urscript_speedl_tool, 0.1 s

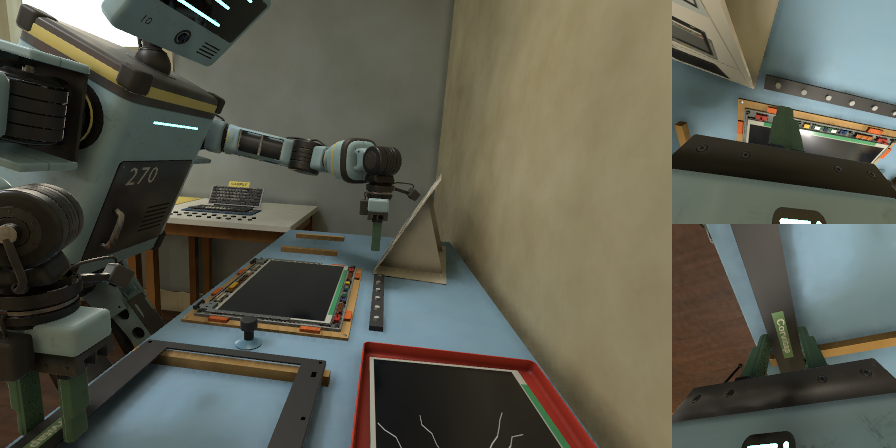R -277 286 327, 0 100 0, 99 0 -13, 39. L 110 221 875, 0 100 0, -13 -1 -99, 0. Base. Camera 311, 1 19 98, 100 -5 0

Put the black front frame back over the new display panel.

speedl(in_tool([-0.001, 0.000, -0.049, 0.00, 0.00, 0.00]), a=5) # right
rq_move(255) # right
speedl(in_tool([0.000, 0.000, 0.000, 0.00, 0.00, 0.00]), a=5) # left
rq_move(255) # left
set_base([0.000, 0.000, 0.00])
